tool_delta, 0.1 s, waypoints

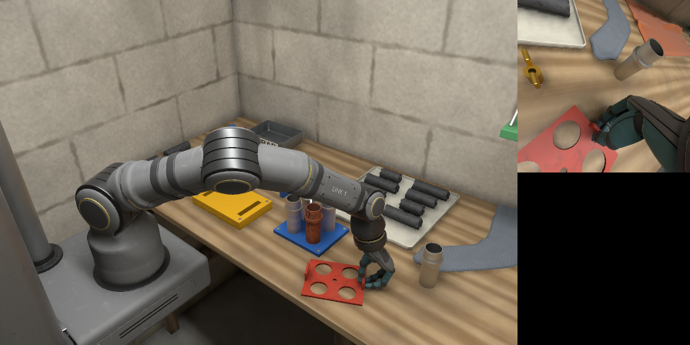R 192 714 707, -42 90 10, 88 43 -22, 4, tips 12 31 105, 19 47 105, 4 47 106. Base. Camera 734, -3 51 86, 100 6 0

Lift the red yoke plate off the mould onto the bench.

R500500501501500500496t501505499i500499499m500498500 B500500500
